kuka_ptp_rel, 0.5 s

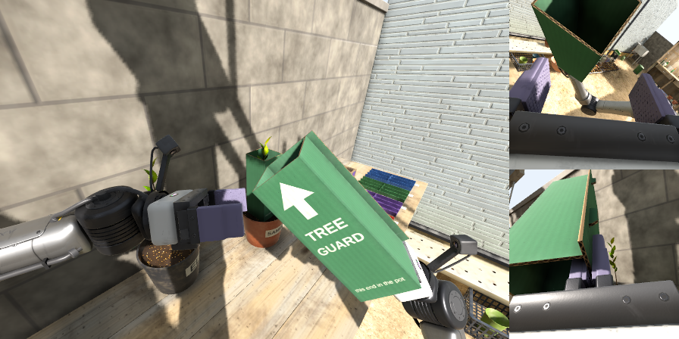R joints 33 20 -6 108 136 -41 -64, 526 -183 357, 19 71 68, 96 -27 1, 2. L joints 109 48 -94 111 15 21 -65, 485 43 438, 9 -99 8, -92 -5 38, 94. Torso joints 292. Base. Head 3 27. Camera 251 5 622, 89 5 -45, 5 -100 0

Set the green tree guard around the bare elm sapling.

R: PTP_REL {A1 -0.27, A2 -13.00, A3 2.12, A4 -3.19, A5 4.85, A6 -0.79, A7 3.70}
R: GRIP(0.3)
L: PTP_REL {A1 -2.57, A2 -2.67, A3 6.52, A4 3.16, A5 -1.15, A6 -13.22, A7 -4.93}
SET_torso({t1 1.4})
